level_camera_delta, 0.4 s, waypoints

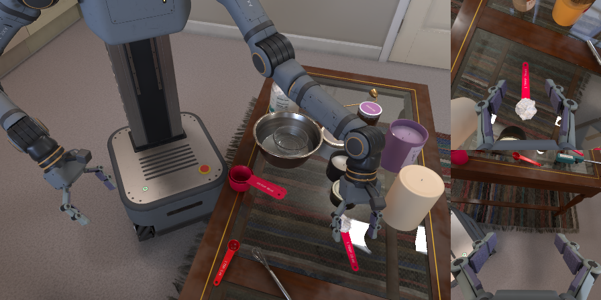R -305 697 484, 55 79 -26, -28 -12 -95, 106. L 304 729 424, 3 90 -44, -100 -1 -9, 75. Camera 1249, 0 72 69, 100 0 0

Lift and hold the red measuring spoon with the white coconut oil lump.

R500500500500500500500 L500545500500501500471
